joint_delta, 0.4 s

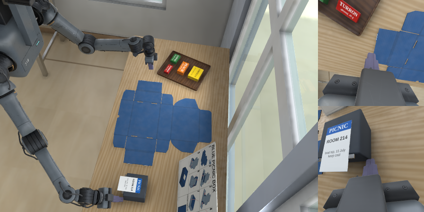R joints 34 27 36 28 -51 -35 -6, 627 -522 802, 67 26 -70, 17 -96 -20, 0. L joints 36 3 3 66 7 -97 -7, 643 304 902, 10 1 -99, 6 -100 0, 0. Torso joints 475. Base. Camera 833 -972 2324, -5 57 -82, 99 16 4

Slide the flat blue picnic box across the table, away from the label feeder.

R398476545692392459626518 L501500500499500500500501 B500500500
